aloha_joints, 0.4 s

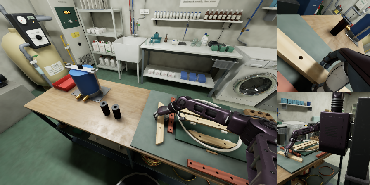R joints 71 47 -91 92 104 -48 -51, 476 -105 36, 0 0 -100, 10 100 0, 45, tips 13 10 105, 20 68 106, 5 68 106, -8 33 56, -18 33 50. Torso joints 635. Base. Head 6 43. Camera 134 6 582, 73 8 -68, 10 -99 0
[1.231, 0.815, -1.592, 1.611, 1.820, -0.843, -0.887, 0.56, 0.013, 0.010, 0.105, 0.020, 0.068, 0.106, 0.005, 0.068, 0.106, -0.008, 0.033, 0.056, -0.018, 0.033, 0.050, 0.635, 0.000, 0.000, 0.000, 0.101, 0.748]

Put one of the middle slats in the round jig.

[1.222, 0.810, -1.591, 1.601, 1.819, -0.839, -0.895, 0.44, 0.013, 0.015, 0.105, 0.019, 0.063, 0.106, 0.005, 0.062, 0.106, -0.008, 0.033, 0.056, -0.017, 0.033, 0.050, 0.635, 0.000, 0.000, 0.000, 0.101, 0.748]
